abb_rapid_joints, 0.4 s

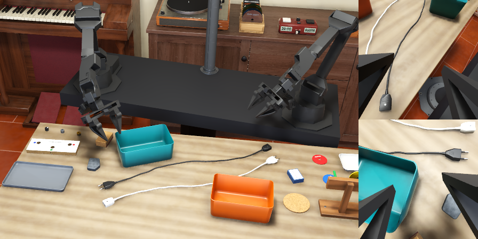R joints 21 20 94 32 43 119, 519 -216 133, 28 49 -82, 89 -46 2, 59. L joints 37 -33 154 50 16 117, 269 262 156, 46 -60 -65, -82 -57 -5, 60. Camera 1724 316 1137, -79 -19 -58, -25 97 2
T_ROB_R: MoveAbsJ [20.8,19.6,94.3,32.1,43.0,118.7], vmax, fine, tool0;
T_ROB_R: g_MoveTo 59.3;
T_ROB_L: MoveAbsJ [36.8,-33.1,154.4,49.8,15.6,117.1], vmax, fine, tool0;
T_ROB_L: g_MoveTo 60.4;

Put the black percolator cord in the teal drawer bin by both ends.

T_ROB_R: MoveAbsJ [17.6,31.9,77.3,35.4,54.1,94.5], vmax, fine, tool0;
T_ROB_L: MoveAbsJ [30.9,-28.9,154.0,35.2,21.8,131.5], vmax, fine, tool0;
